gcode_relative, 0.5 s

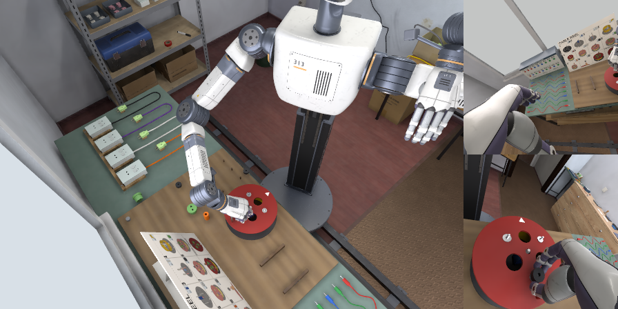R 490 -102 106, 0 0 -100, -46 89 0, 22, tips 15 28 125, 24 65 126, 6 65 126, -10 40 66, -21 39 60. L 251 300 568, 0 0 -100, -100 0 0, 96, tips 15 12 123, 21 -106 124, 4 -106 125, -13 -107 122, -28 -104 102. Base. Camera 908 164 1177, -49 -32 -81, -46 89 -7

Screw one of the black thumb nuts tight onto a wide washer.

T1 G91 G1 X-0.5 Y-0.5 Z-0.9 A0.3 B-0.4 C-39.2 S2.4
T1 M100 (thumb) 3.2 24.0 -9.7
T1 M100 (index) -1.9 -11.8 -5.1
T1 M100 (middle) -0.9 -10.3 -5.9
T1 M100 (ring) 0.1 0.5 -4.4
T1 M100 (little) 0.4 -0.1 -4.5
